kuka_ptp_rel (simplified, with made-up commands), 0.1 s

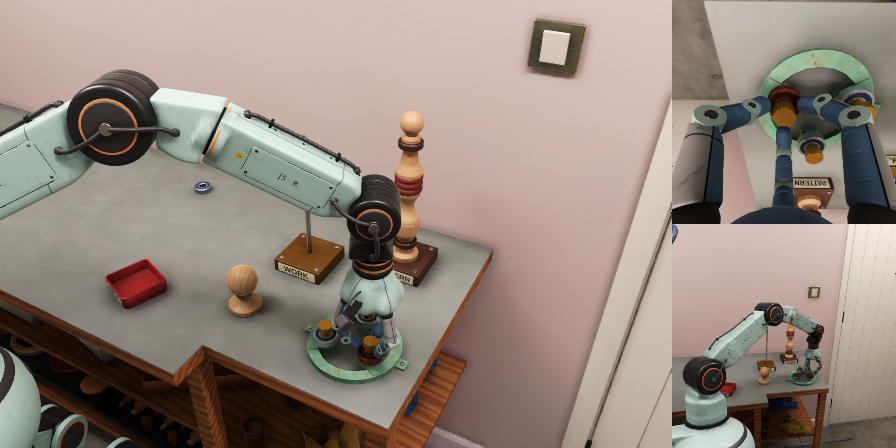R joints 62 52 63 11 61 -124, 282 -570 783, 0 0 -100, 54 84 0, 32, tips 0 -24 146, 21 12 146, -21 12 146. Torso joints 159. Base. Camera -357 -837 1496, 73 37 -57, 44 -90 -2

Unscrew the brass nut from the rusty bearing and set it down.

PTP_REL {A1 -0.01, A2 -0.06, A3 0.06, A4 0.01, A5 -0.04, A6 12.00}
GRIP(33.3)
